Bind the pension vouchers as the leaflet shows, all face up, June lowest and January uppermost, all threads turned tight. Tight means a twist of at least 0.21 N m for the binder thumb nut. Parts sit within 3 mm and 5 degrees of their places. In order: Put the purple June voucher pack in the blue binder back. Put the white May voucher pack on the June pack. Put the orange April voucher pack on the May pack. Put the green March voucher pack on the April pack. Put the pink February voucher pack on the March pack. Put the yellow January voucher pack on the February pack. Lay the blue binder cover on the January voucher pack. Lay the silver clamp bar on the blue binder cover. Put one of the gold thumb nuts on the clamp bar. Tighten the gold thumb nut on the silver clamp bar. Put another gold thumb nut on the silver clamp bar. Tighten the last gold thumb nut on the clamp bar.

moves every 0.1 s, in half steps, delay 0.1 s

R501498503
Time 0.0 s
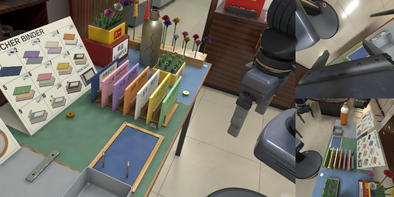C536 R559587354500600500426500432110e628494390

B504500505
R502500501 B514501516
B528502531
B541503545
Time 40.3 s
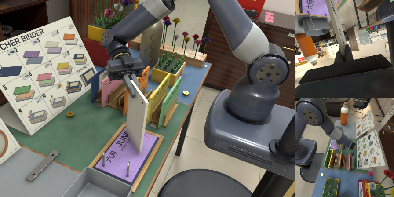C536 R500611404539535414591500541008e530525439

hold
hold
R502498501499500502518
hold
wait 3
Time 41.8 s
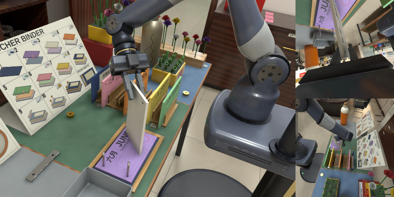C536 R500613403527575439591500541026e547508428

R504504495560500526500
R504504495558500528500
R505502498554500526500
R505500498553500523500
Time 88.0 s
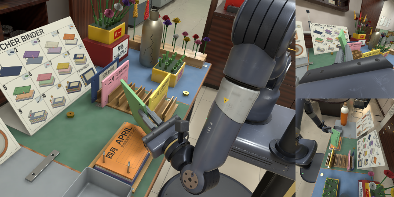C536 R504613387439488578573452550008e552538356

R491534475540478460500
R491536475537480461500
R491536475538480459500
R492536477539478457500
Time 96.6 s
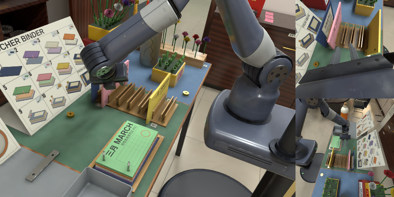C536 R480622439519577561598482493030e533520414

R466490547469540529500
R469494544475536524500
R478504539482528519500
R485510531486520514500
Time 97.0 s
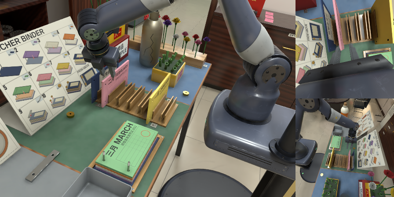C536 R472620449516592537594497466030e533519425

R495506517493510508500
hold
hold
hold
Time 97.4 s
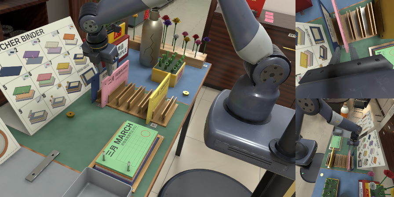C536 R471622452514594531591500460030e533519427

hold
hold
R503498499
R505498498
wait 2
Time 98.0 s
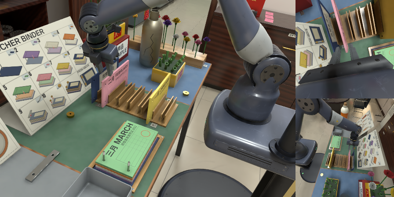C536 R471621452514594531591500460030e533519427

hold
R502526501
R501552503
R501562503
R503564503
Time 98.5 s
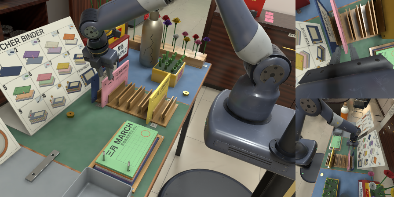C536 R471629452514594531592499460030e529523427

R504554501
R504540501
R504522501
hold
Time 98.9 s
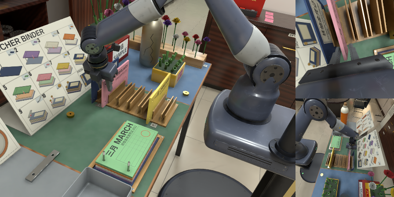C536 R471640452514594531592499460030e525528428

hold
R502498501499500502471
hold
R502498501500500500500
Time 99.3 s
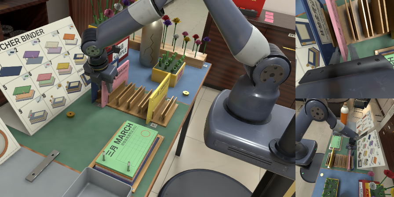C536 R471641453514594531592500460022e525528428

hold
hold
hold
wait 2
R503464499
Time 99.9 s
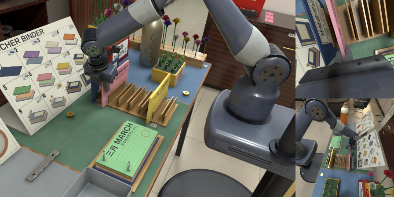C536 R471640453514594531592500460008e525528428

R503426497498500499500
R507406481487496495500
R511404461474492490500
R514418443460486488500
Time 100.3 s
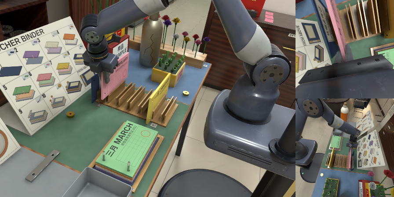C536 R472625450515596525592495462008e533519428

R518434434449482488500
R524444434442480488500
R529446438442482489500
R534452442442482494500
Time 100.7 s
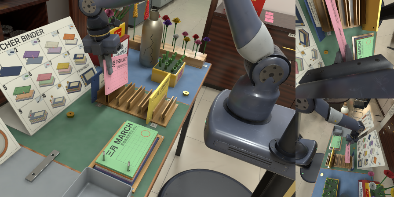C536 R476611436523597489595476480008e538515431

R541456445439482495500
R547462448439482495500
R549468448441482496500
R549474448442482500500
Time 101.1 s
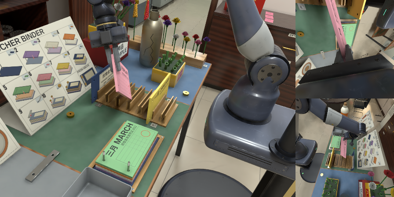C536 R485603423530582452595469506008e540514435

R548478446441480502500
R545480447442480505500
R542484448442484509500
R536492454448488511500
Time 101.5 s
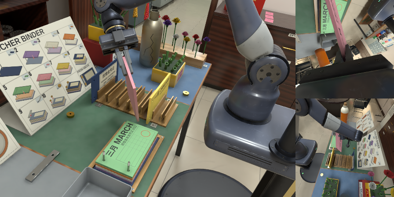C536 R494598411537556426593481531008e539515437

R528502462454490512500
R519518473468492509500
R512532486483496504500
R507522494493498501500
